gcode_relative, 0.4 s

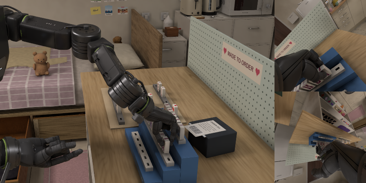R 453 -297 225, 94 22 25, 2 71 -71, 29, tips 12 11 104, 12 68 105, 5 37 62, -9 34 56, -18 33 50. L 648 -44 109, 12 4 -99, -92 -37 -13, 9, tips 13 -25 104, 20 -46 106, 5 -48 105, -9 -36 47, -18 -35 42. Base. Camera 650 -930 627, -9 92 -38, 99 10 1

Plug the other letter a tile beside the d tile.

T1 G91 G1 X-0.9 Y0.0 Z0.3 A0.0 B0.0 C0.0 S29.1
T2 G91 G1 X-0.9 Y-0.3 Z-17.2 A0.0 B0.0 C0.0 S0.0
T2 M100 (thumb) 6.1 -31.8 -30.2
T2 M100 (index) -5.8 18.7 -13.5
T2 M100 (middle) -0.8 16.9 -13.0
T2 M100 (ring) 0.1 0.7 1.8
T2 M100 (little) -0.3 0.0 1.0
